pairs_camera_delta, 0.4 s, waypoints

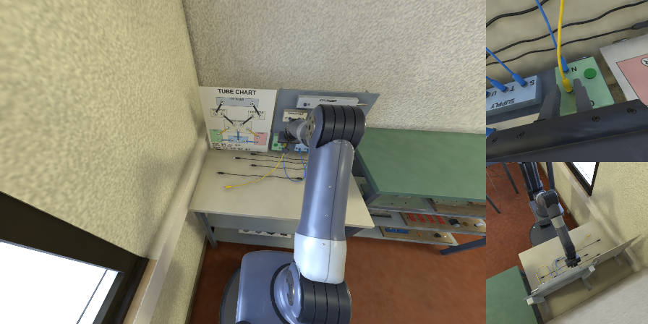R 235 -102 899, 4 19 98, -100 -7 6, 24. Camera 1486, 0 -66 -75

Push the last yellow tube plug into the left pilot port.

position x=-22 y=+20 z=-62 rotation rx=+0.1 ry=-3.6 rz=-4.2
